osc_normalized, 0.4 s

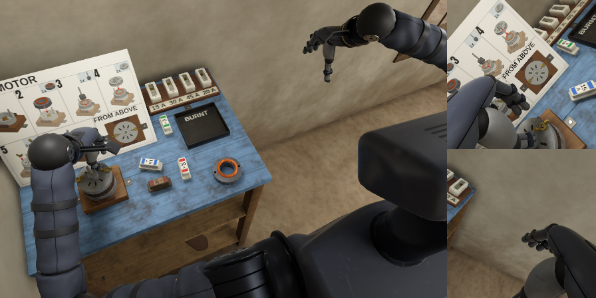R 542 -179 272, 0 0 -100, 100 0 0, 96, tips 15 -12 123, 21 106 124, 4 106 125, -13 107 122, -28 104 102. L 484 446 168, 0 0 -100, -98 19 0, 30, tips 15 -24 125, 24 -68 126, 6 -68 125, -10 -40 66, -21 -39 60. Base. Camera 16 292 844, 50 -20 -84, -32 -95 3

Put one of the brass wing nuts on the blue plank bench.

[0.000, 0.000, 0.000, 0.000, 0.000, 0.000, -1.00, 0.000, 0.000, 0.000, 0.000, 0.000, 0.000, 0.000, 0.000, 0.000, 0.000, 0.000, 0.000, 0.000, 0.000, 0.000, -0.003, -0.004, -0.115, -0.004, -0.013, 0.062, 0.47, 0.000, -0.010, 0.000, 0.000, 0.000, -0.001, 0.000, 0.000, 0.000, 0.000, 0.000, 0.000, 0.000, 0.000, 0.000, 0.000, 0.000, 0.000]
